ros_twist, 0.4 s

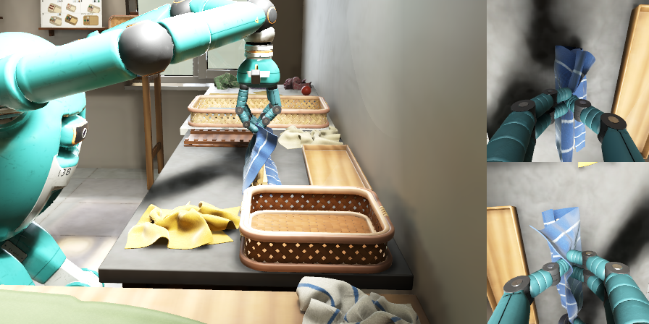R 590 -85 134, 0 -1 -100, -100 1 0, 0, tips 0 -6 143, 12 7 145, -12 8 145. L 587 59 119, 0 0 -100, 100 -1 0, 0, tips 0 6 147, 12 -3 146, -12 -7 147. Base. Camera 609 -1269 391, -4 96 -27, 100 4 0

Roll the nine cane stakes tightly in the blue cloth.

right_twist: {linear: {x: 0.002, y: 0.000, z: 0.017}, angular: {x: 0.00, y: 0.00, z: 0.00}}
right_gripper: {position: 0.000}
right_thumb: {thumb_x: 0.000, thumb_y: 0.000, thumb_z: 0.000}
right_index: {index_x: 0.000, index_y: 0.000, index_z: 0.000}
right_middle: {middle_x: 0.000, middle_y: 0.000, middle_z: 0.000}
left_twist: {linear: {x: 0.003, y: 0.000, z: 0.016}, angular: {x: 0.00, y: 0.00, z: 0.00}}
left_gripper: {position: 0.001}
left_thumb: {thumb_x: 0.000, thumb_y: 0.000, thumb_z: 0.000}
left_index: {index_x: 0.000, index_y: 0.000, index_z: 0.000}
left_middle: {middle_x: 0.000, middle_y: 0.000, middle_z: 0.000}
cmd_vel: {linear: {x: 0.000, y: 0.000}, angular: {z: 0.000}}
